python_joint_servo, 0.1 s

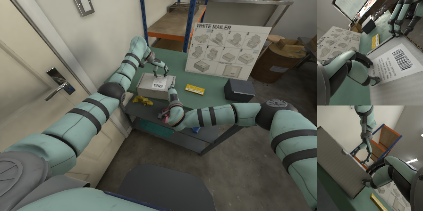R joints 80 26 -96 101 11 -98 142, 542 53 67, 73 18 -66, 64 16 75, 21, tips 13 23 105, 18 55 105, 4 59 106. L joints 73 16 3 39 83 -105 -30, 659 131 84, 1 -2 -100, -31 95 -3, 38, tips 12 -14 104, 18 -65 105, 4 -65 105. Torso joints 235. Base. Camera 135 17 501, 57 15 -81, 21 -98 -3
right.servo_j([1.400, 0.454, -1.677, 1.766, 0.195, -1.713, 2.470])
right.gripper.move(0.021)
right.move_thumb(0.013, 0.023, 0.105)
right.move_index(0.018, 0.055, 0.105)
right.move_middle(0.004, 0.059, 0.106)
left.servo_j([1.279, 0.288, 0.047, 0.684, 1.446, -1.840, -0.519])
left.gripper.move(0.038)
left.move_thumb(0.012, -0.014, 0.104)
left.move_index(0.018, -0.065, 0.105)
left.move_middle(0.004, -0.065, 0.105)
torso.move(0.235)
base.move(0.000, 0.000, 0.000)

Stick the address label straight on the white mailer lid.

right.servo_j([1.402, 0.453, -1.679, 1.757, 0.198, -1.701, 2.470])
right.gripper.move(0.018)
right.move_thumb(0.012, 0.023, 0.105)
right.move_index(0.018, 0.055, 0.106)
right.move_middle(0.003, 0.052, 0.105)
left.servo_j([1.221, 0.286, 0.054, 0.784, 1.473, -1.883, -0.473])
left.gripper.move(0.040)
left.move_thumb(0.006, -0.012, 0.104)
